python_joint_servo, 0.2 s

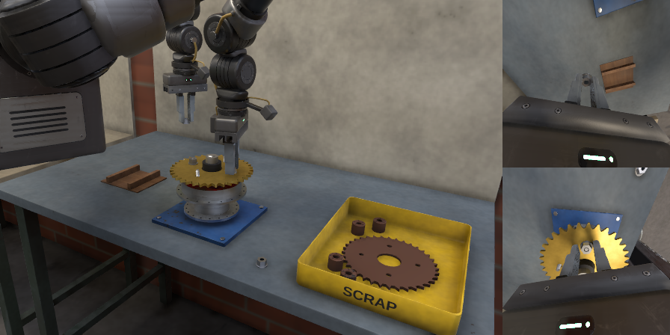R joints 114 5 -127 118 -49 7 -115, 429 -86 142, 0 0 -100, -75 -66 0, 26. L joints 110 29 -114 116 -70 10 79, 474 206 183, -1 0 -100, -99 11 0, 16. Torso joints 752. Base. Camera -54 -786 471, 57 74 -36, 80 -60 3
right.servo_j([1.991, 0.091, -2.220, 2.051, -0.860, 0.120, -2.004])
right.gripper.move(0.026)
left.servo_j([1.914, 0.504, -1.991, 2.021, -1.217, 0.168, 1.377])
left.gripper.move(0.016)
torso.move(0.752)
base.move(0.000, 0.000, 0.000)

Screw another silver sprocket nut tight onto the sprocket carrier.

right.servo_j([2.010, 0.079, -2.246, 2.053, -0.827, 0.126, -2.312])
right.gripper.move(0.000)
left.servo_j([1.917, 0.504, -1.989, 2.021, -1.219, 0.172, 1.377])
left.gripper.move(0.000)
torso.move(0.751)
